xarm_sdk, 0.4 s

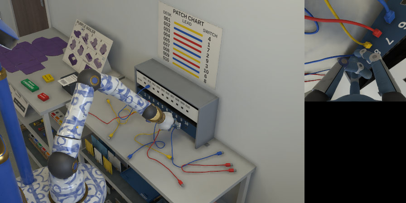R 672 112 88, 67 9 -73, 73 11 68, 14, tips 0 28 100, 7 2 145, -8 2 146. Base. Camera -183 -1025 1291, 43 68 -59, 85 -53 0
arm.set_servo_cartesian([671.8, 111.7, 87.8, 137.2, 0.5, 97.8])
arm.set_gripper_position(82)
arm.move_thumb(0.0, 28.2, 100.1)
arm.move_index(7.4, 1.6, 145.4)
arm.move_middle(-8.5, 2.1, 145.6)
base.move(0.0, 0.0, 0.0)

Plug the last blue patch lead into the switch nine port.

arm.set_servo_cartesian([686.7, 112.9, 89.1, 130.4, 0.6, 97.8])
arm.set_gripper_position(96)
arm.move_thumb(0.0, 28.2, 100.7)
arm.move_index(-7.0, 1.2, 137.4)
arm.move_middle(6.9, 1.6, 137.6)
